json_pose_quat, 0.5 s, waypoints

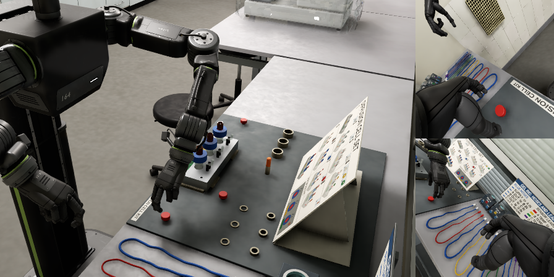R 362 -371 1026, 0 0 -100, 97 26 0, 42, tips 13 12 105, 20 66 105, 5 67 105, -8 33 55, -18 33 50. L 435 -87 879, 0 1 -100, 12 99 0, 63, tips 13 -1 104, 20 -77 106, 5 -77 105, -8 -34 56, -18 -33 50. Base. Camera 858 -802 1602, -33 77 -54, 91 41 3
{"right": {"position": [0.362, -0.371, 1.026], "rotation": [0.001, 0.608, 0.794, 0.002], "gripper": 0.042, "thumb": [0.013, 0.012, 0.105], "index": [0.020, 0.066, 0.105], "middle": [0.005, 0.067, 0.105], "ring": [-0.008, 0.033, 0.055], "little": [-0.018, 0.033, 0.050]}, "left": {"position": [0.435, -0.087, 0.879], "rotation": [0.001, -0.059, -0.998, -0.002], "gripper": 0.063, "thumb": [0.013, -0.001, 0.104], "index": [0.020, -0.077, 0.106], "middle": [0.005, -0.077, 0.105], "ring": [-0.008, -0.034, 0.056], "little": [-0.018, -0.033, 0.050]}, "base": [0.000, 0.000, 0.000]}

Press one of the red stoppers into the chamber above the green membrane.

{"right": {"thumb": [0.013, 0.013, 0.105], "middle": [0.005, 0.068, 0.105], "ring": [-0.008, 0.033, 0.054], "little": [-0.017, 0.033, 0.050]}, "left": {"position": [0.435, -0.093, 0.868], "rotation": [-0.001, -0.065, -0.998, 0.000], "middle": [0.005, -0.076, 0.105]}}
